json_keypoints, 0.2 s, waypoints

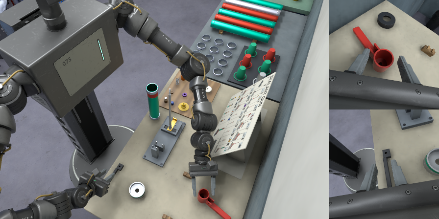R 302 -185 55, -12 76 -64, 99 15 0, 31. L 672 -18 54, 49 -62 -62, -79 -62 0, 63. Base. Camera 763 -368 1109, -36 46 -82, 81 59 -2
{"right": {"points": [315.8, -275.8, 132.0, 276.6, -189.0, 54.6, 327.2, -181.1, 54.9]}, "left": {"points": [613.4, 56.8, 127.5, 639.0, -43.3, 53.6, 704.2, 7.9, 53.5]}, "base": [0.0, 0.0, 0.000]}

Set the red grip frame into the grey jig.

{"right": {"points": [316.0, -275.9, 131.9, 276.8, -189.1, 54.5, 327.4, -181.2, 54.7]}, "left": {"points": [613.4, 55.9, 127.2, 652.1, -33.8, 53.3, 691.2, -3.1, 53.2]}}
